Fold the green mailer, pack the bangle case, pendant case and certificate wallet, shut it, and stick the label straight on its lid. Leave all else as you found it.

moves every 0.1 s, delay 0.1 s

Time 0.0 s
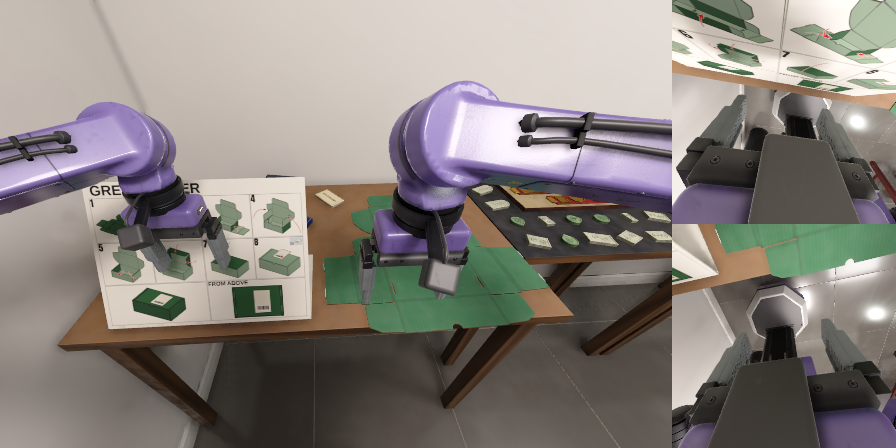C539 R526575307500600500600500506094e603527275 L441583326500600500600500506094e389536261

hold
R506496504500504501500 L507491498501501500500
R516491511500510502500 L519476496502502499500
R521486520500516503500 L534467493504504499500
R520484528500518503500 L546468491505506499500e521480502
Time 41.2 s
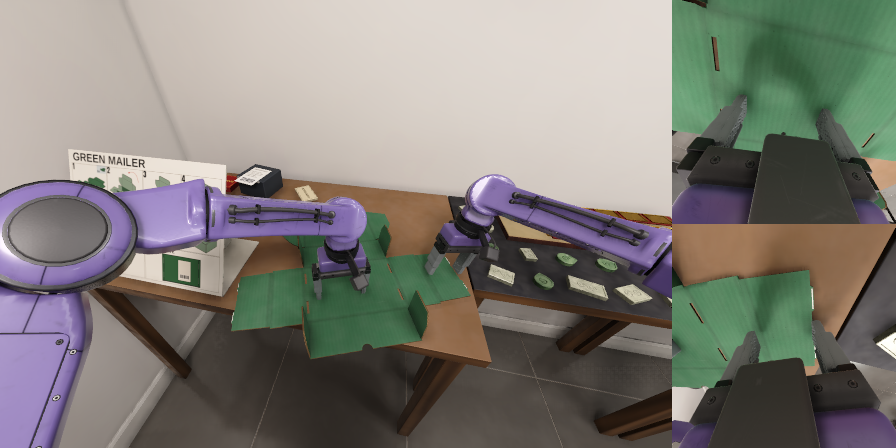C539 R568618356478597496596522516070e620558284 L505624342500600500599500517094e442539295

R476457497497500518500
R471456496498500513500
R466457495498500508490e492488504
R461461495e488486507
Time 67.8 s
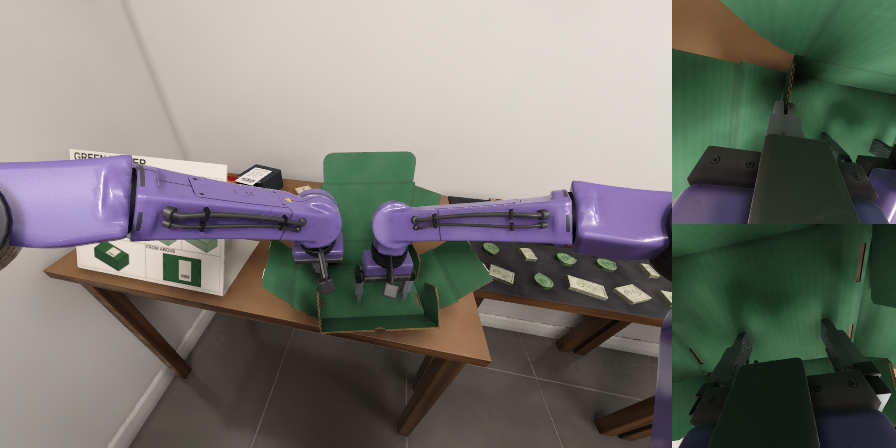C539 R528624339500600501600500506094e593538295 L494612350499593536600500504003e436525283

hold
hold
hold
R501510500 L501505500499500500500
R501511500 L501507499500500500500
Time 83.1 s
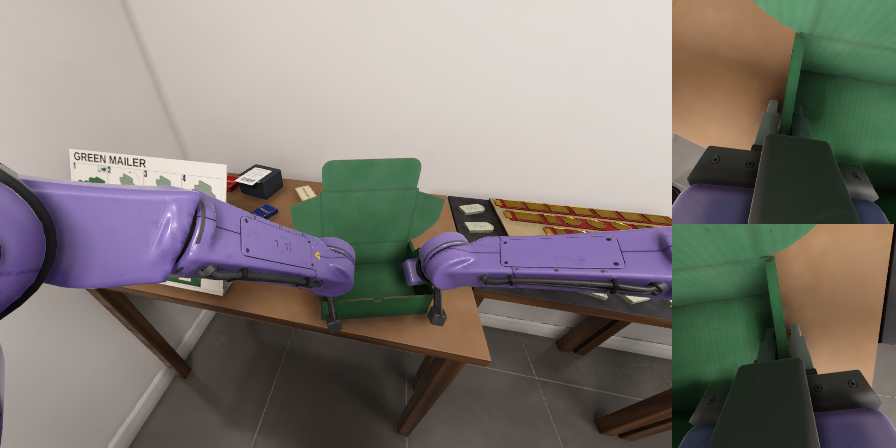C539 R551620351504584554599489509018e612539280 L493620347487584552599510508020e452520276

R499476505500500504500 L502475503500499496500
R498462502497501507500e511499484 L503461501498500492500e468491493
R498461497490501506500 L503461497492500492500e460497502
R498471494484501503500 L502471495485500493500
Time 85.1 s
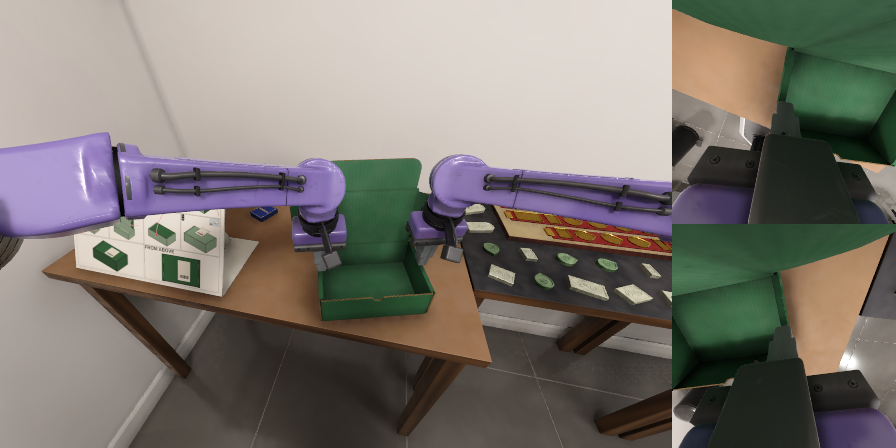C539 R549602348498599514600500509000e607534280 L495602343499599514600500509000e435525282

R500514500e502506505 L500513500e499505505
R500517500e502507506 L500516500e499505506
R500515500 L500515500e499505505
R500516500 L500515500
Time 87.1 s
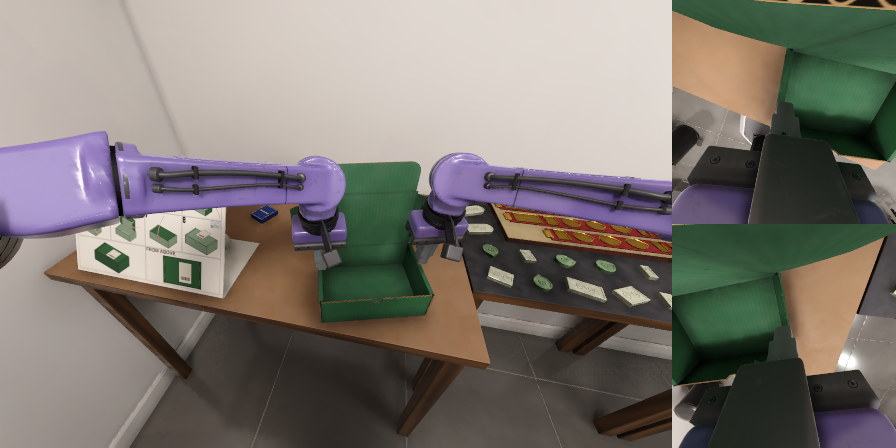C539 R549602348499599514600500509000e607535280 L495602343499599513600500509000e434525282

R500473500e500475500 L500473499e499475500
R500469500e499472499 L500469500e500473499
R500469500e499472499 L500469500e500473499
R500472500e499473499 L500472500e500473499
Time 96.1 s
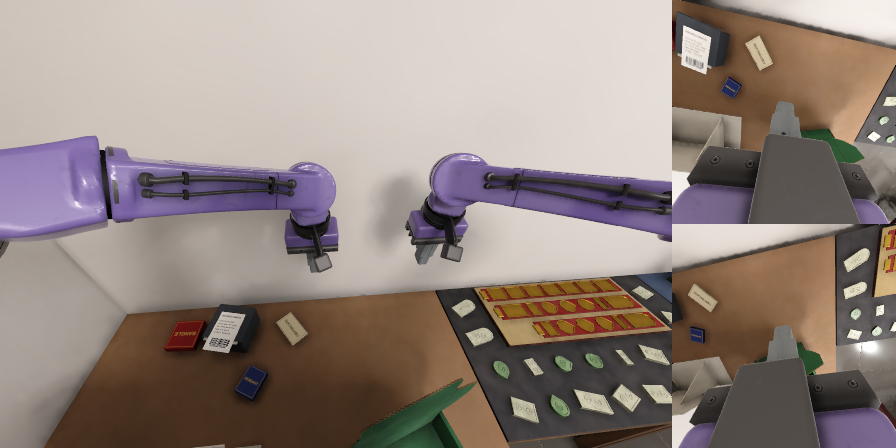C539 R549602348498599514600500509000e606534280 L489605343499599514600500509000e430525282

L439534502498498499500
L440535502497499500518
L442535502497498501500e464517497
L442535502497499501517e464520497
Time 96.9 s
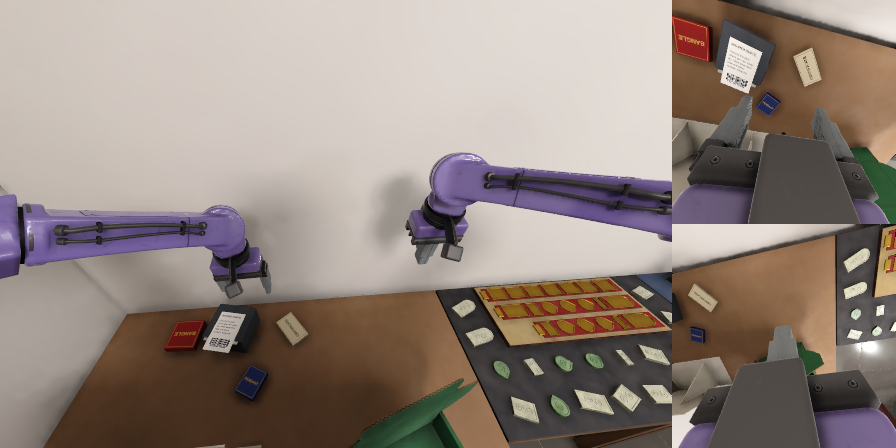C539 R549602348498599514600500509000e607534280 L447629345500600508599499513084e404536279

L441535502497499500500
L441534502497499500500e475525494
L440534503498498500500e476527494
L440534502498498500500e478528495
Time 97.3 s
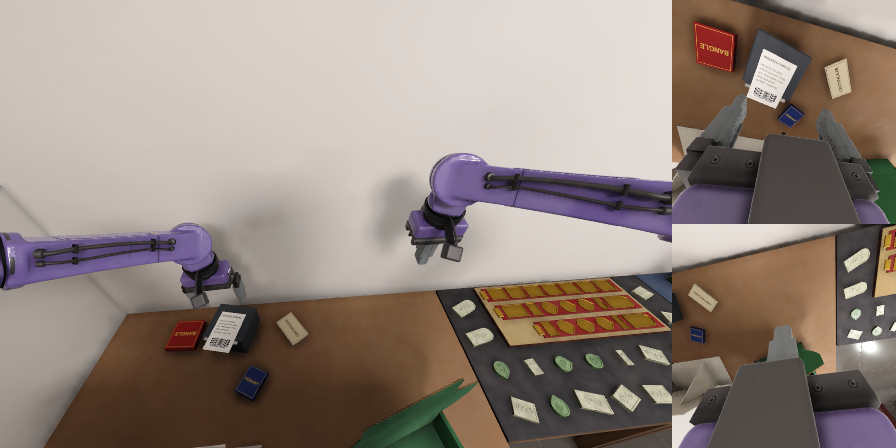C539 R549602348498599514600500509000e607534280 L426641346500600505599499514094e394544278

L440535502498498500500e482528497
L441535502498498501500e485528499
L443538502498499501500
L445540502498499500500
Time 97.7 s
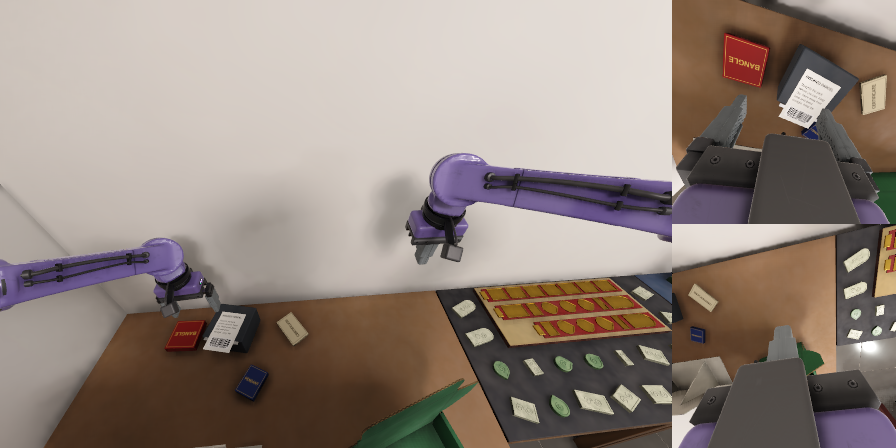C539 R549602348498599514600500509000e607534280 L406654346500600502599499516094e387555276

L452546502
L460551502499499500500
L475553502
L489548502e507531514
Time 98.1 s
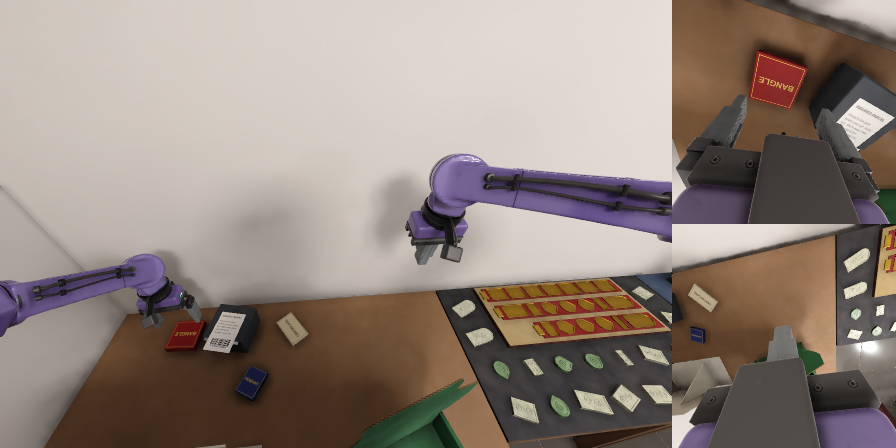C539 R549602348498599514600500509000e607534280 L388670347501600500598499517094e385566279

L499532501
L502515501
hold
hold
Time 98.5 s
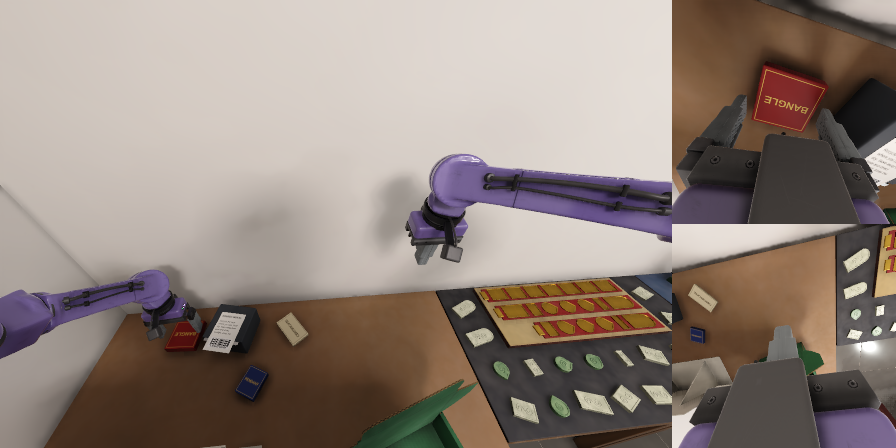C539 R549602348498599514600500509000e607534279 L385683347500600499598500518094e387574282

L501500500
hold
hold
hold
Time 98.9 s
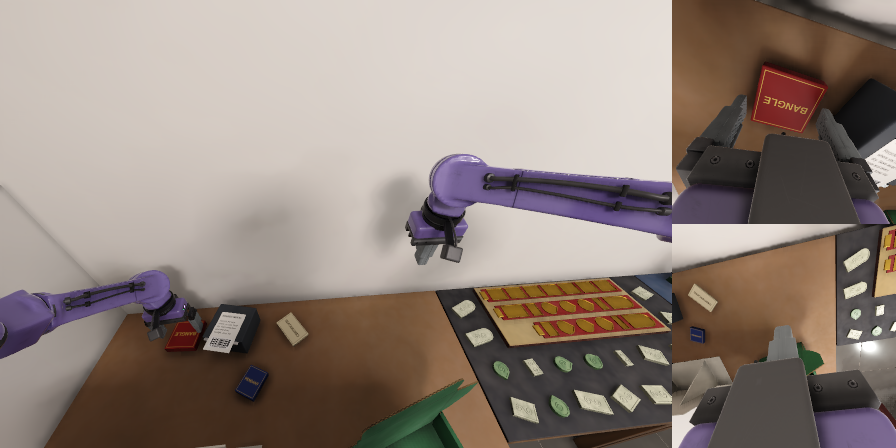C539 R549602348498599514600500509000e607534280 L385683347500600500598500518094e387574282

L500499499
hold
L500499499
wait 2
L502504500500508500500
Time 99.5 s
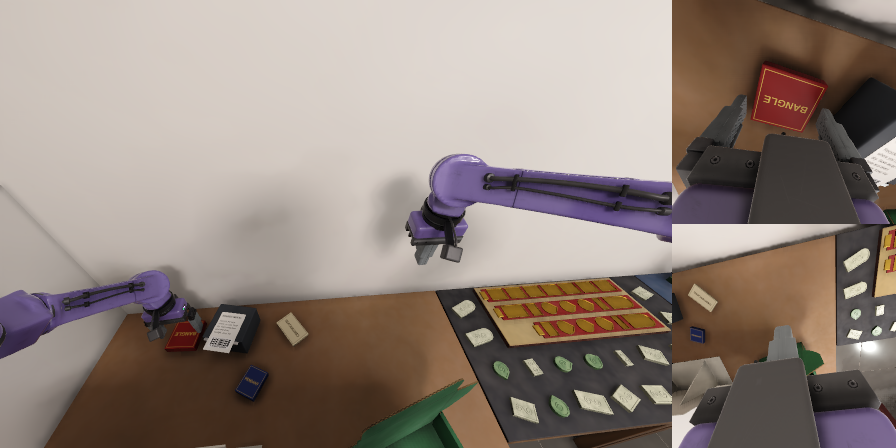C539 R549602348498599514600500509000e607534280 L385683347500600500598500518094e387574282

L504508501500514500500
L504513501500514500500
L502516501
L501518500
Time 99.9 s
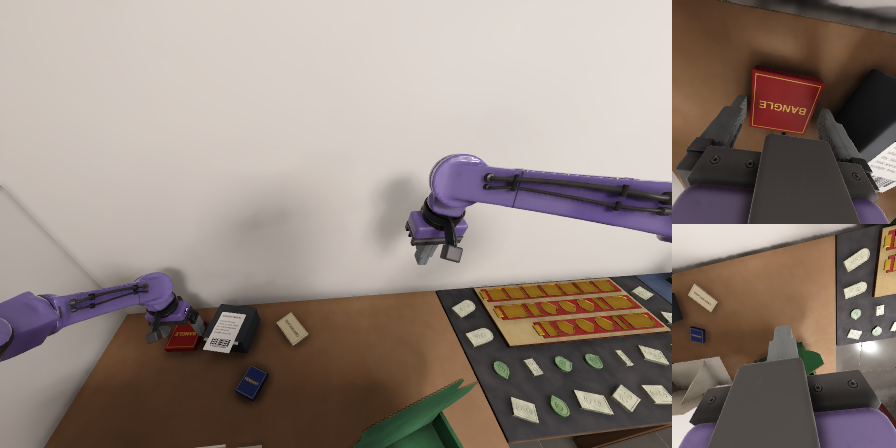C539 R549602348498599514600500509000e607534280 L386685347500600500600500504094e388576283

L500518499
L501512500
L500506500
hold
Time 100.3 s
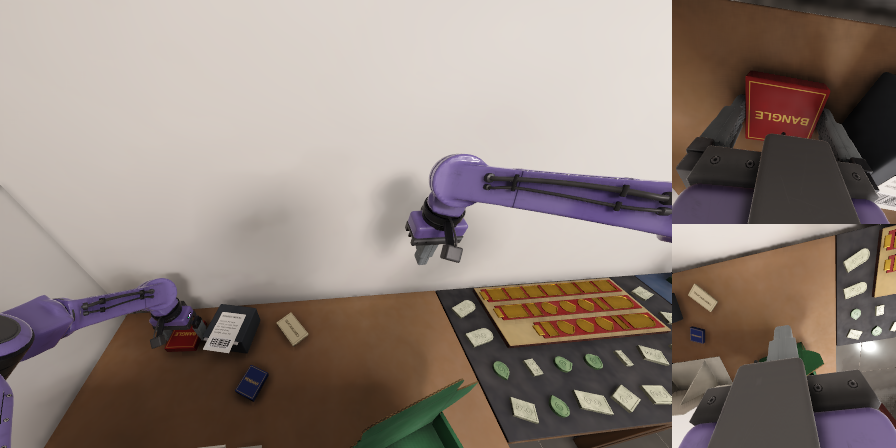C539 R549602348498599514600500509000e607534280 L386691347500600500600500504094e389580285

hold
L500500500500500500489
hold
hold
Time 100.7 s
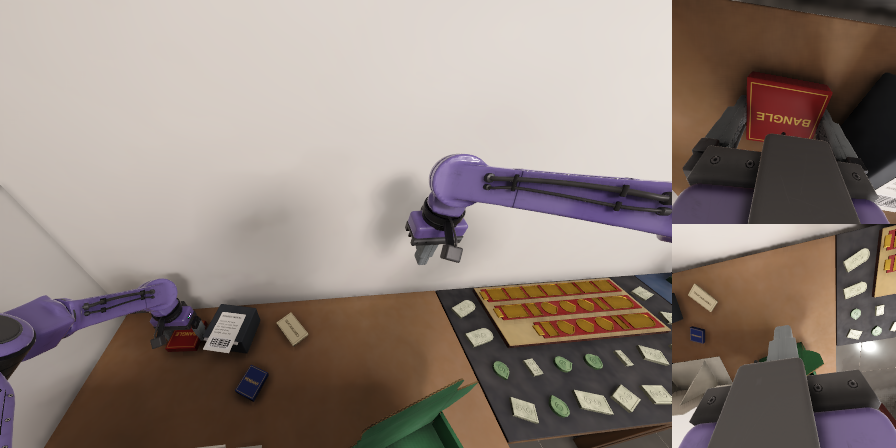C539 R549602348498599514600500509000e607534280 L386691347500600500600500504087e389580285

hold
L500499500500500500495
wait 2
L500500499
hold
R506497498 L500494499
R516493496 L500484500
R527491493 L498468500501499500500e490480489
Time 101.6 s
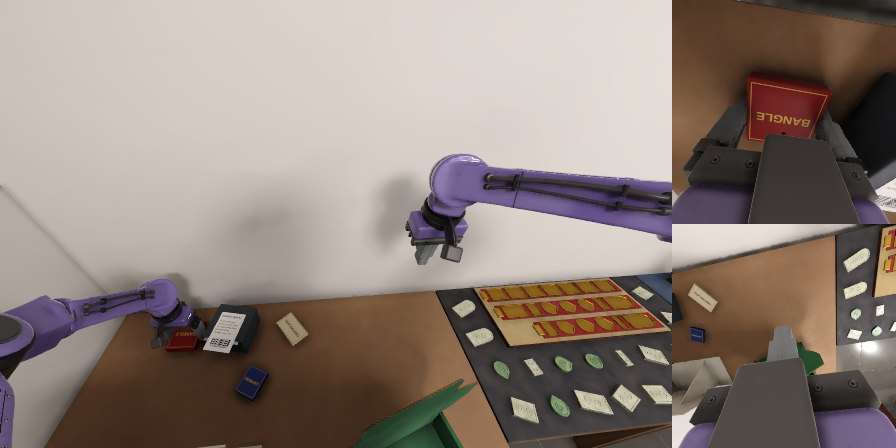C539 R550602347498599514600500509000e609534278 L386690347500600500600500504087e389579284

R535493490 L495452500500497500500e487473483
R532496491 L498441498500494500500e486467479
R520498494 L507437497500491500500e490463480
R508500498 L520441495500489500500e494463482
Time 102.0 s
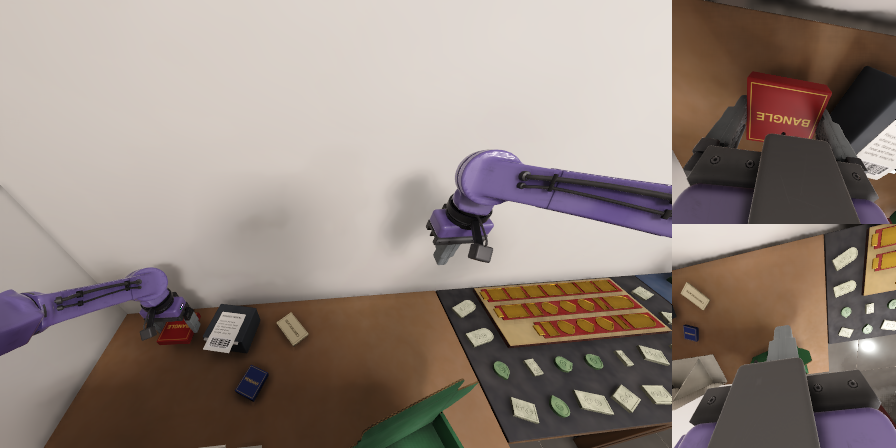C539 R561599345498599515600501509000e615538273 L385674347500600501600500508087e384568278

L531447494499488500500e499465485
L540452493499487500500
L546455492499487500500
L550457491499487500500
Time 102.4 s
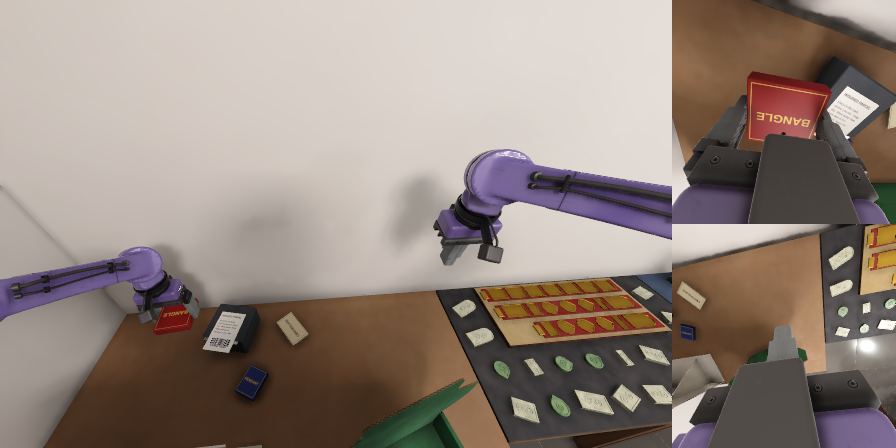C539 R562599345499599514600500509000e616537272 L396655345500600501597500522087e385555273

L552459491499487500500e514469498
L552460492499486500500e516470499
L552461492500486500500
L552461492500487499500
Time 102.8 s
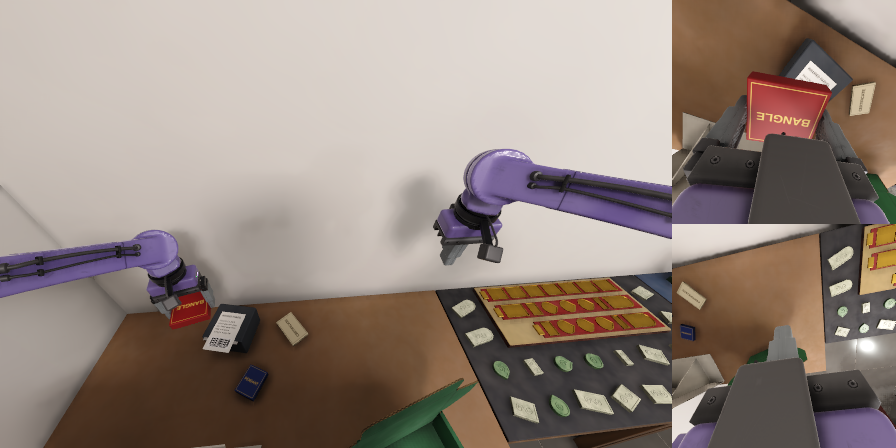C539 R562599345498599514600500509000e615537272 L411643342499600500593500536087e389547273

L552461492500487499500
L552459492499487499500e525471499
L551458492499487500500e526472498
L548456492500489500500e526474496
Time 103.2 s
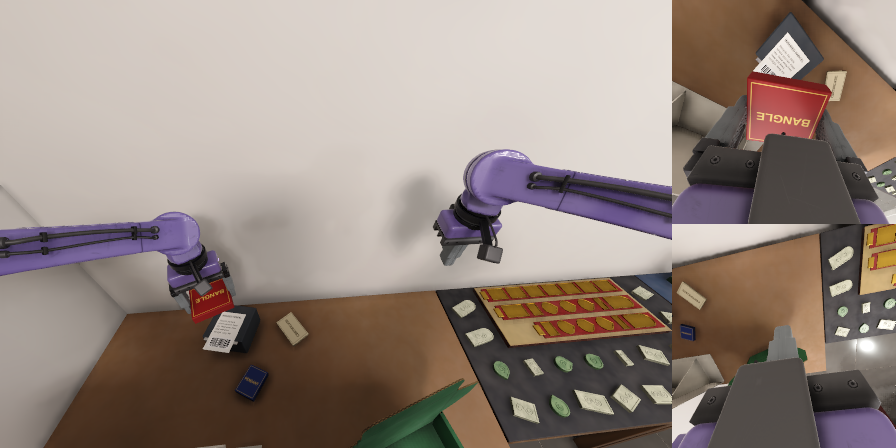C539 R562599345498599514600500509000e616537272 L431627340500600500585500552087e399534272

L545454492500491500500e526474493
L536461493e520480493
L522476496
hold
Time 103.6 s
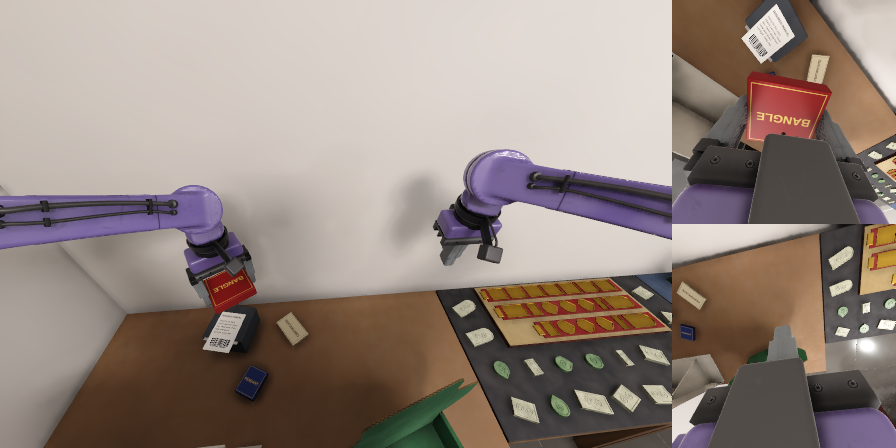C539 R562599345498599514600500509000e615537272 L446613337499600500580500560087e406526270

hold
hold
L499500500500499500500
hold
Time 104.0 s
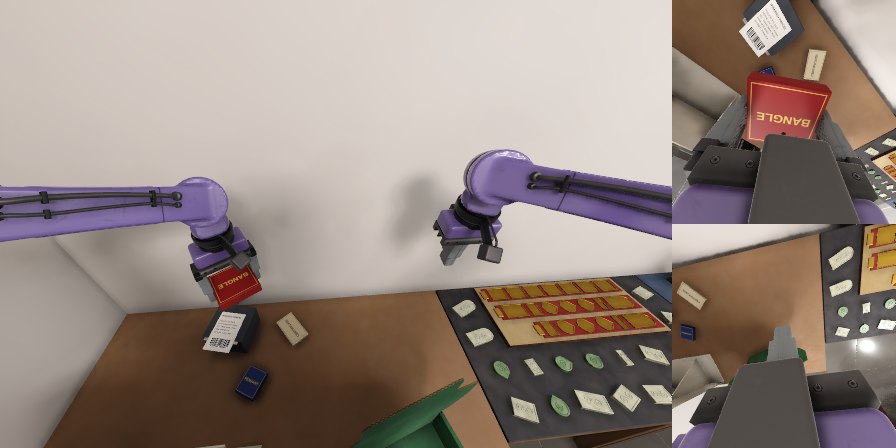C539 R562599345498599514600500509000e616538272 L447612337500600500580500560087e407526270

hold
hold
hold
hold
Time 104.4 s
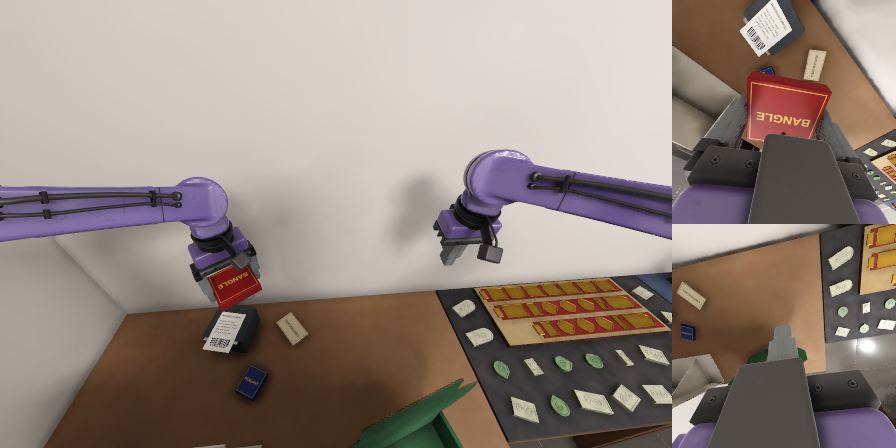C539 R562599345498599514600500509000e615538272 L447612337500600500579500561087e407526270

R499499499 L499499500
L499499500
hold
hold
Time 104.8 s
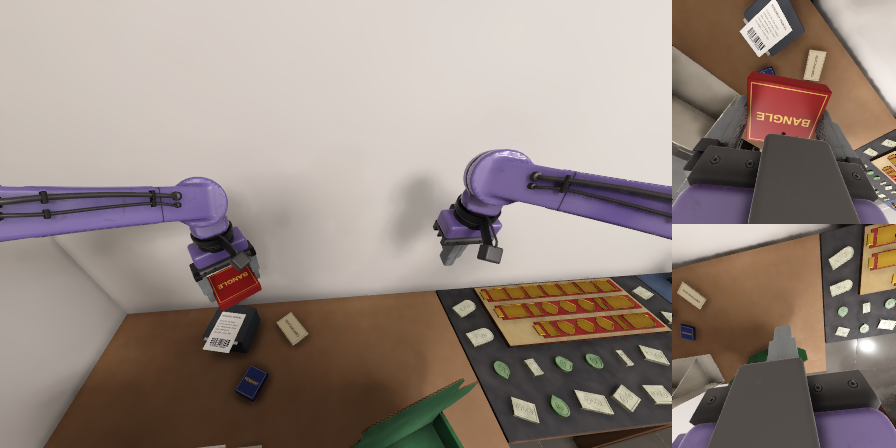C539 R562599345498599514600500509000e616537272 L447612337500600500579500561087e407526270

hold
B499500501
B493500504
B481500511
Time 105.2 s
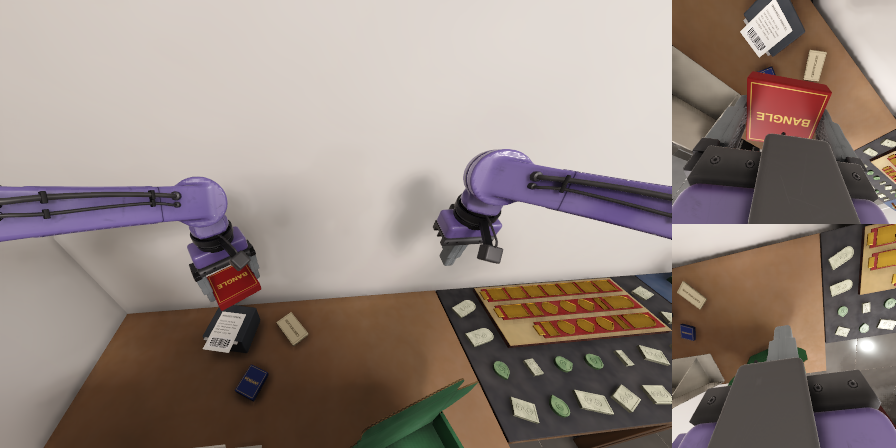C539 R562599344498599514600500509000e616537271 L447612337500600500579500561087e407526269

B467499521
R499497494 L499497494 B454499529
B444498534
B438498537
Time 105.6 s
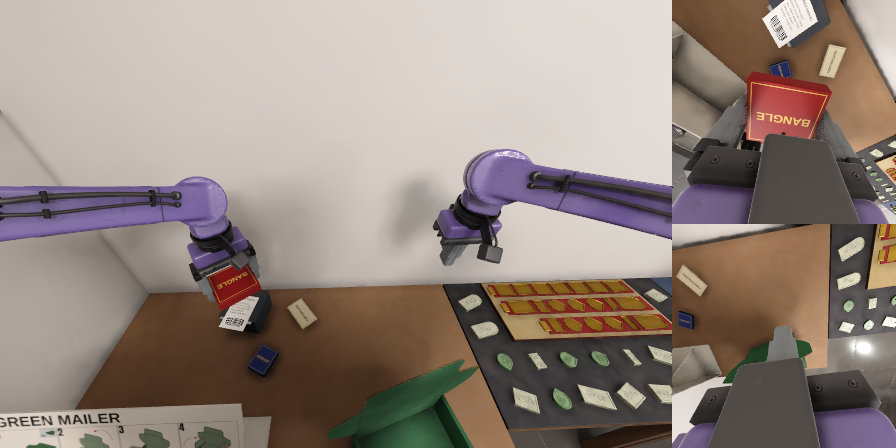C539 R562599344498599514600500509000e616537273 L447612337500600500579500561087e407526273

R500499498 B436498539
B437498537
B441498536
B448498532
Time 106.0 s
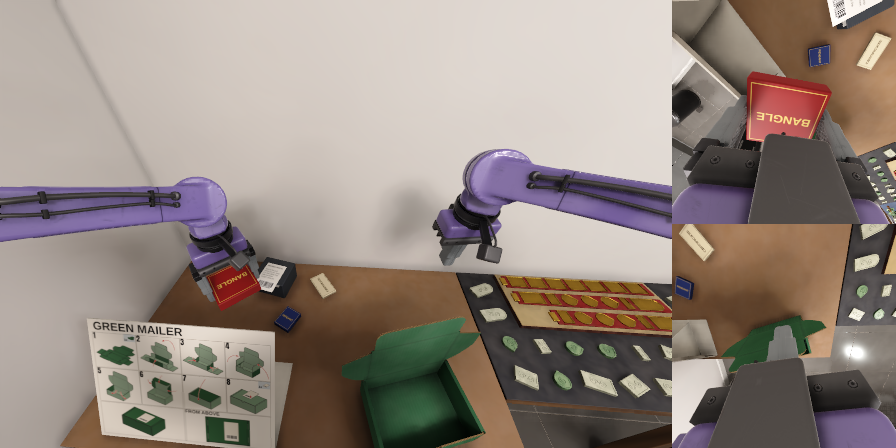C539 R561599345499599514600500509000e616537274 L447612337500600500579500561087e407526275

B458499524
B471499516
R502502503 B486500508
L502502505 B496500497
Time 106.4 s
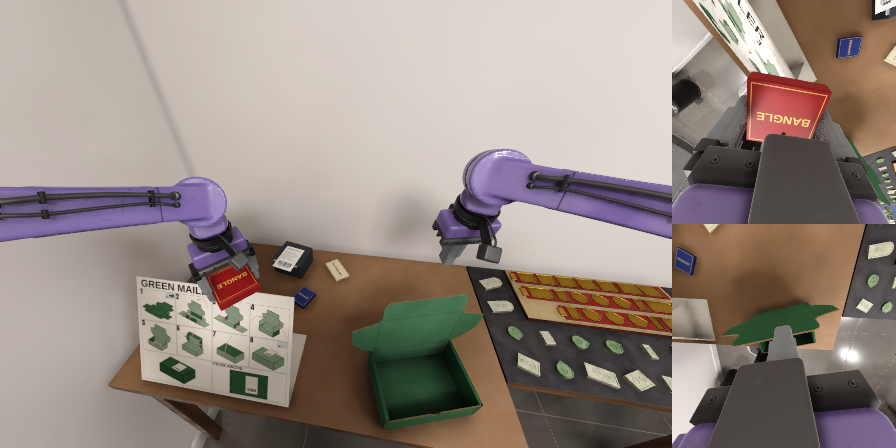C539 R561598345499599515600500509000e616537275 L447611338500600501579499561087e407526273

B500500483
B499500467
R502499498 L502498499 B498500453
B497500441
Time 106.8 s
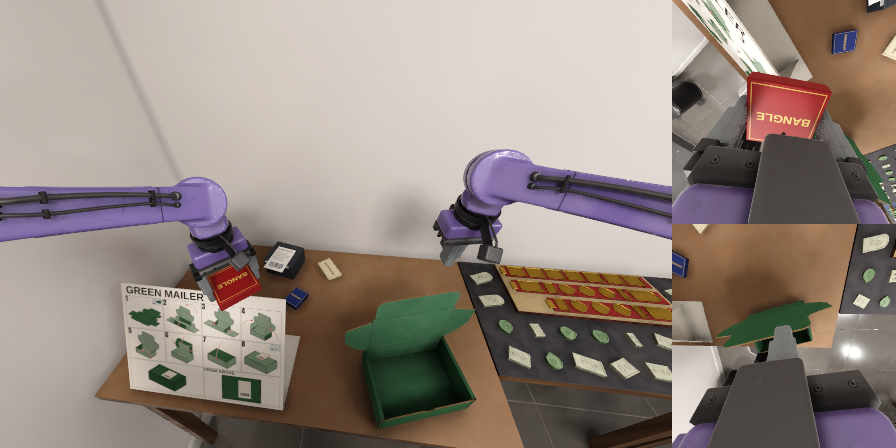C540 R562599344499599514600500509000e615537273 L447612337500600500579500561087e406526267

B496500432
R502500500 L502500500500501500500 B496500426
B496500424
B496500426
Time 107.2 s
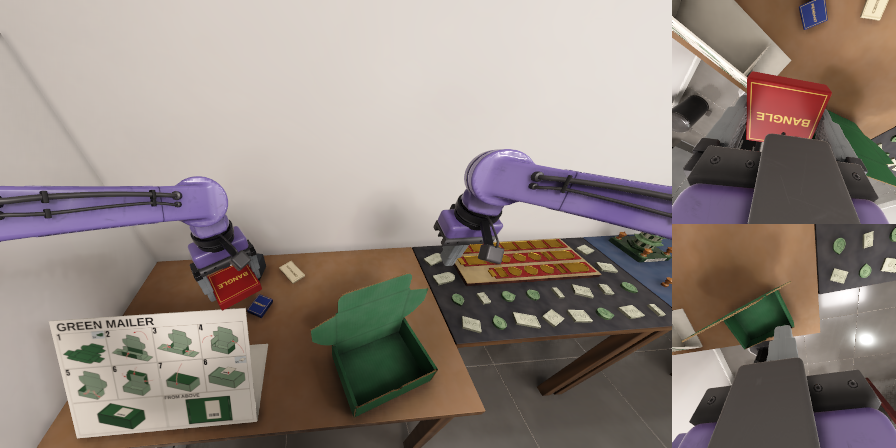C539 R562599344498599514600500509000e614537275 L447612337500600500580500561087e405526268

B496500431
B497500439
B497500449
B498500463
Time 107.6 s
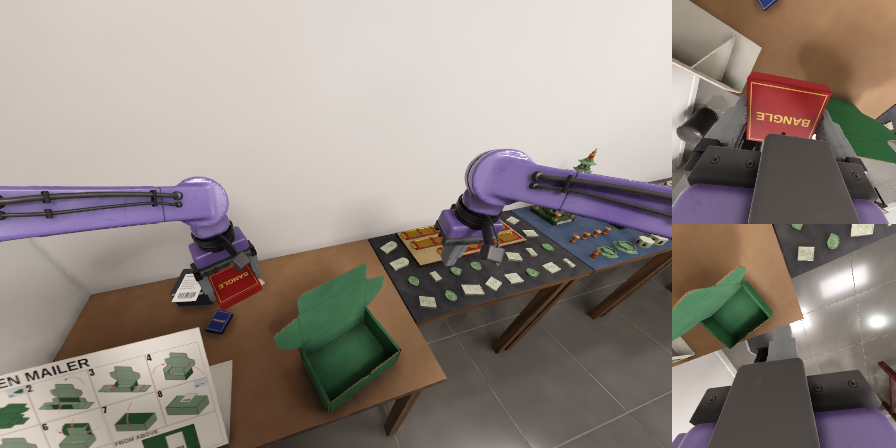C539 R562599345498599514600500509000e614538274 L447612337500600500580500560087e406526269

R498500501 L498500500 B499500478
L497500500
R497500501
hold
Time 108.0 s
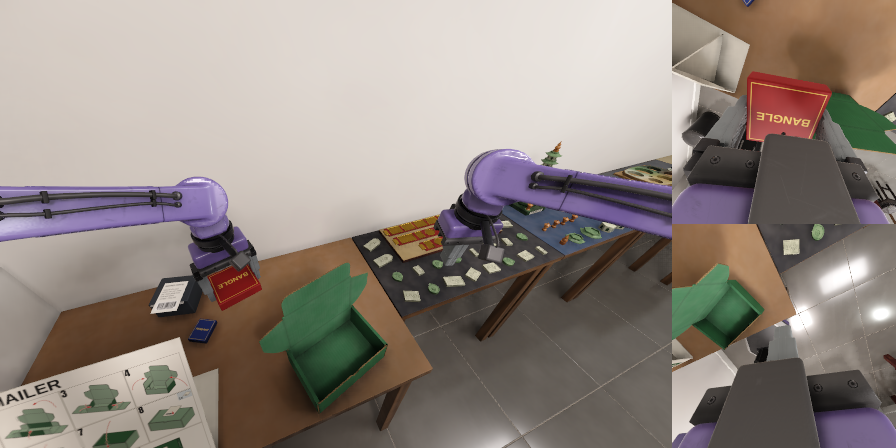C539 R562599345498599514600500509000e616537272 L447612337500600500580500560087e407526270

L499499499500499500500
hold
hold
hold
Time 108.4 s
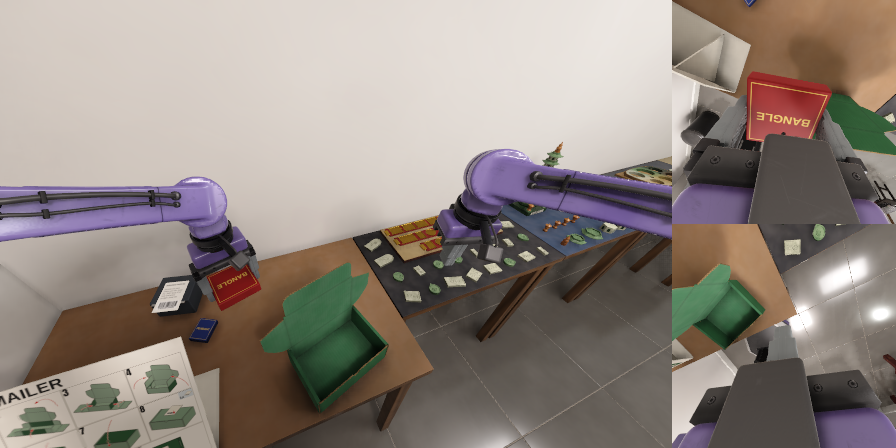C539 R562599345498599514600500509000e616537272 L447612337500600500579500561087e407526270

hold
R499498511 L517492490
R499496523 L535485479
R499499533 L550483470e522482491
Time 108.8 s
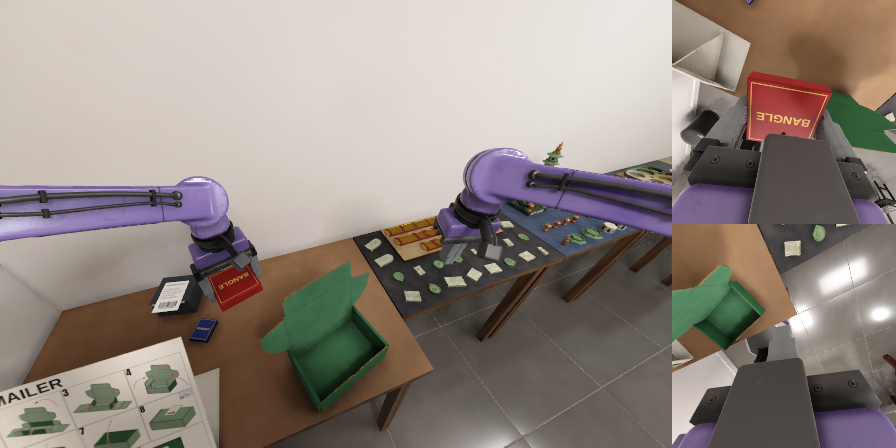C539 R562599346499599514600500509000e616537273 L450611335500600500579500561087e408525270

R500503534 L554489468e523484494
R500504525 L555498467e525487498
L553508468e528490502
L550519470500501499500
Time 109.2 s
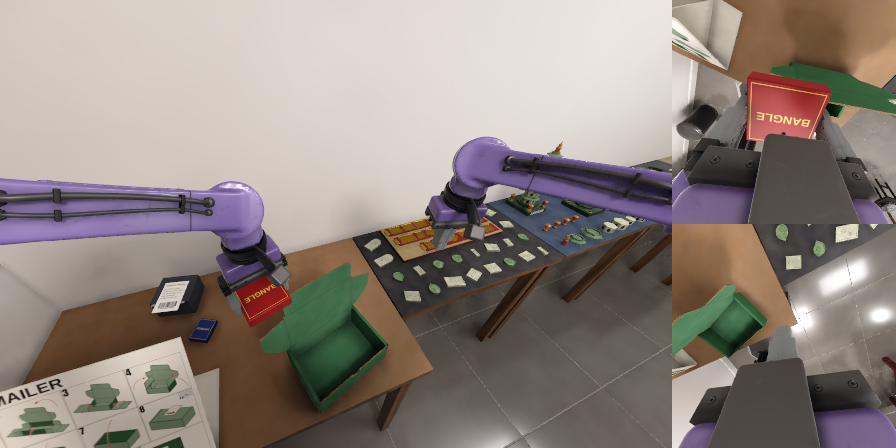C539 R561599357498599514600500509000e609536280 L468608324499600500579500561087e415519267

L548529473
L543539479
L538547486e538508526
L531554495e537515531
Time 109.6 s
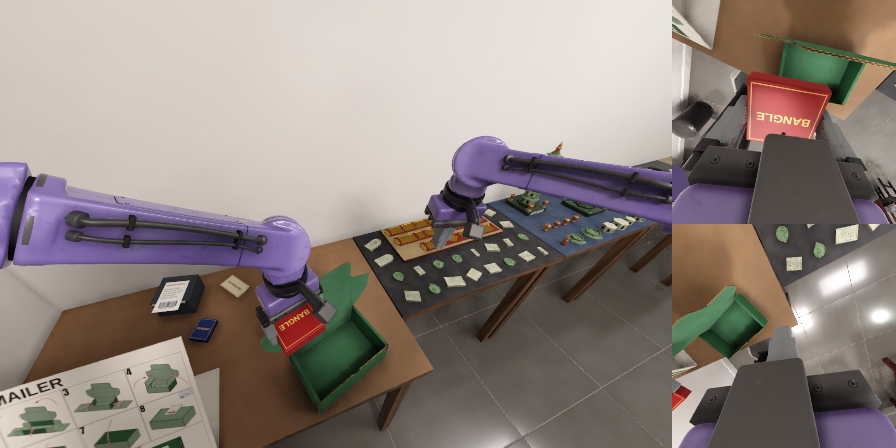C539 R561599357498599514600500509000e609537281 L484618316499600500580500560087e427518271

L526558501e537521533
L519560507500501499500e536527534
L515560512e534531533
L511560516e530536533
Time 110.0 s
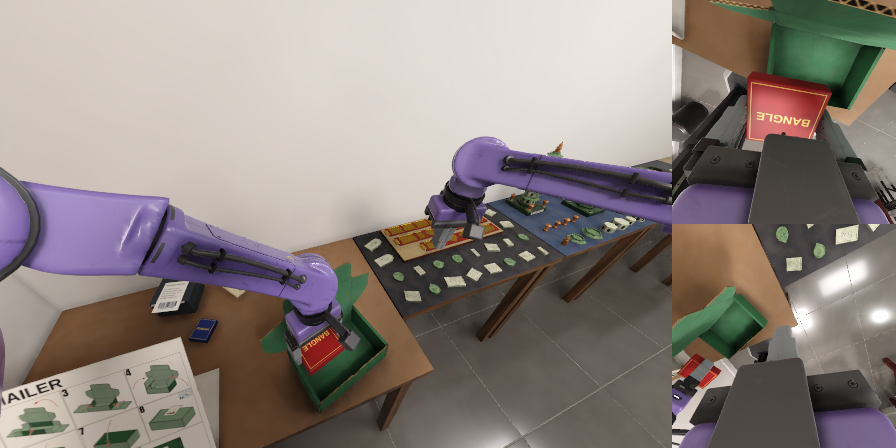C539 R561599357498599514600500509000e609537280 L493641317500600499580501560087e443527285

L509561519e527540531
L506561520e524543529
L503558518501501500500e521542525
L501540512e514530516
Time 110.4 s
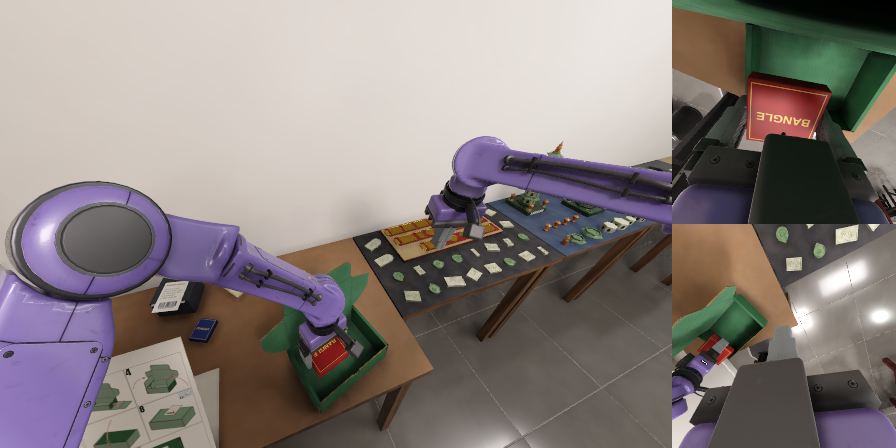C539 R561599357498599514600500509000e609537280 L496662323500600499580501560087e452541295

L500521506e507515508
Le502504502
hold
hold
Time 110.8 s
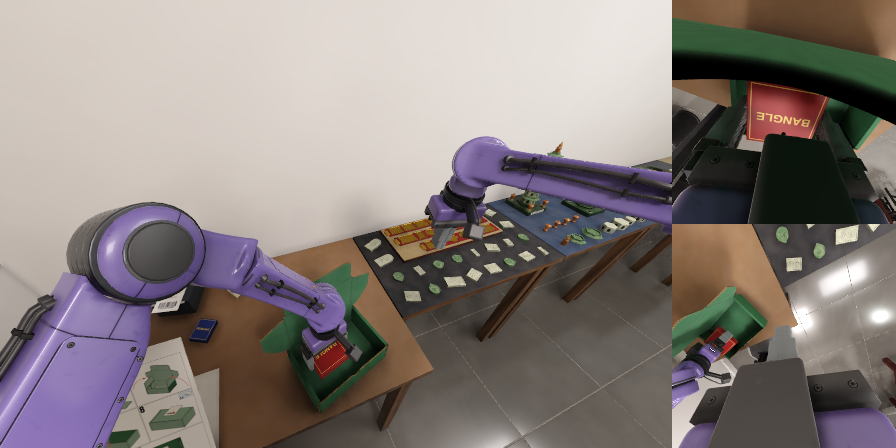C539 R561599357498599514600500509000e609537280 L496667325500600500581500559087e454545297

L500520501500499500500
L501540501500498500500
L501555501
L501554500e512543513
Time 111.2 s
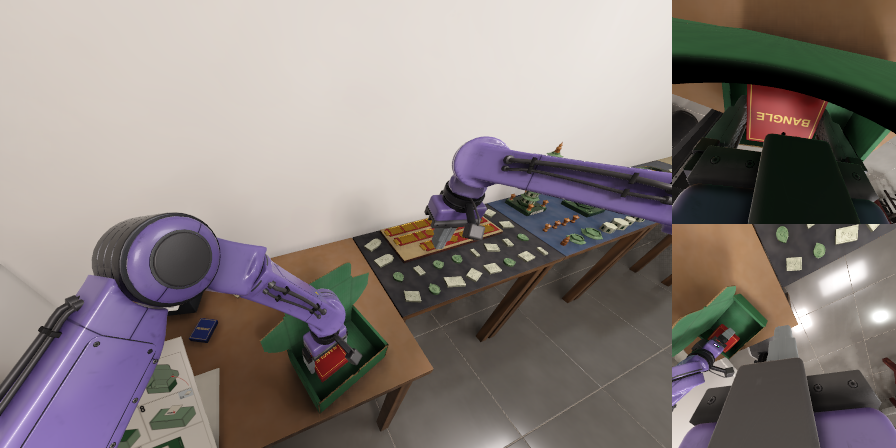C539 R561599357498599514600500509000e609537280 L496675325500600500580500560087e456549299

L500543500e503537511
L499530499
L499515500
L500506500500500500510
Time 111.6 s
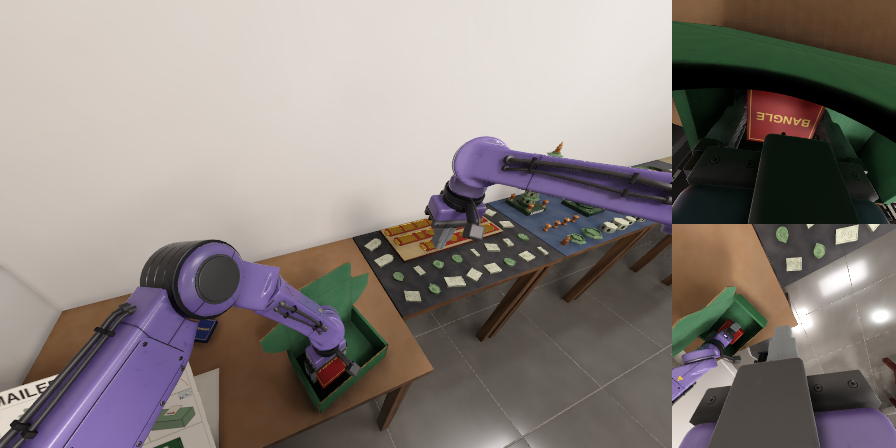C539 R561599357498599514600500509000e609537280 L496690325500600500580500561087e459562302

L500501500
hold
hold
hold
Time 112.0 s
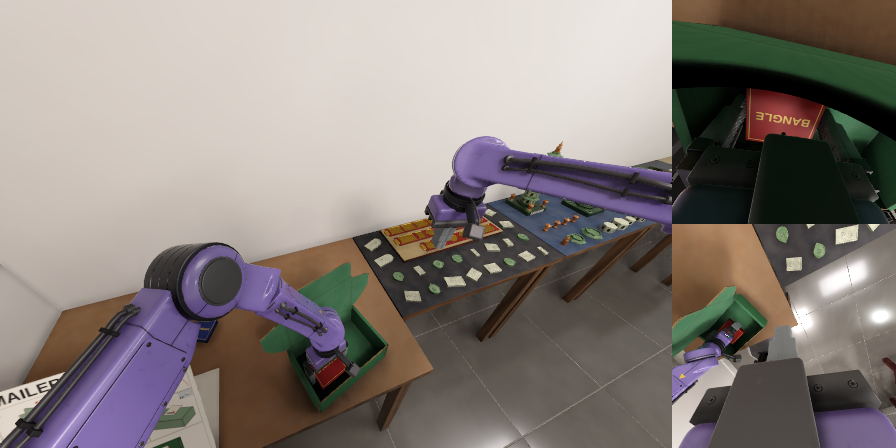C539 R561599357498599514600500509000e609537280 L496690325500600500579500561094e459564303

L500482500
L500464500
L500449500
L500447498e481461490
L498444492
